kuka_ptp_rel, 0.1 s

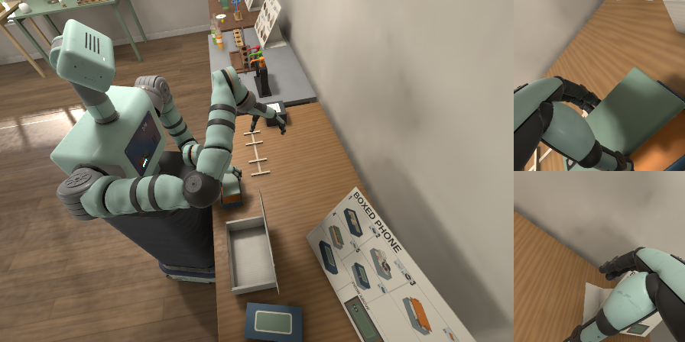R joints 97 20 -53 90 103 -134 127, 490 69 1155, 0 0 -100, 100 1 0, 81, tips 13 -10 103, 18 89 104, 3 90 105. L joints 10 5 -49 131 26 -143 108, 317 59 873, 1 0 -100, -96 -26 -1, 67, tips 13 0 105, 17 -79 106, 3 -80 105. Torso joints 274. Base. Camera 569 -499 1692, -14 59 -79, 99 11 -9

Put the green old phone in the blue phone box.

L: PTP_REL {A1 -0.13, A2 -0.06, A3 -0.12, A4 0.08, A5 -0.12, A6 -0.07, A7 0.01}
L: GRIP(52.2)
